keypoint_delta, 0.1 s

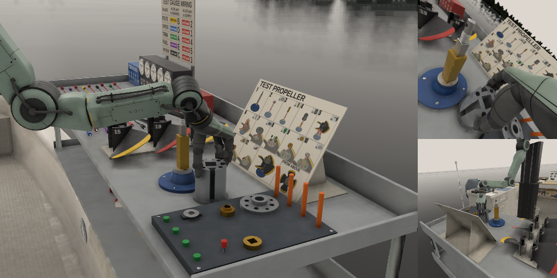R 12 489 1172, 0 100 0, 64 0 77, 80, tips 20 6 149, 31 105 150, 8 105 150, -13 48 77. Base. Camera 1466, 0 33 94, 100 -1 0

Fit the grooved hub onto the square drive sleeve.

R500492500510500512491500488t503545493i498477498m499477495r500500497 B500500500
